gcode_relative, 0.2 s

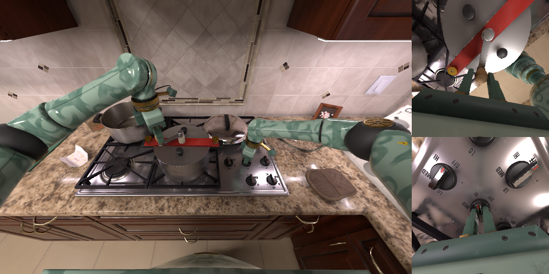R 513 -201 35, 0 1 -100, -86 51 0, 13. L 449 165 262, 0 -1 -100, -84 -54 1, 31. Base. Head 0 45. Camera 111 1 597, 71 0 -71, 0 -100 0

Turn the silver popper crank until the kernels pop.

T1 G91 G1 X0.0 Y0.0 Z0.0 A0.0 B0.0 C0.0 S0.0
T2 G91 G1 X2.0 Y1.0 Z-0.2 A0.4 B0.0 C-1.8 S31.1
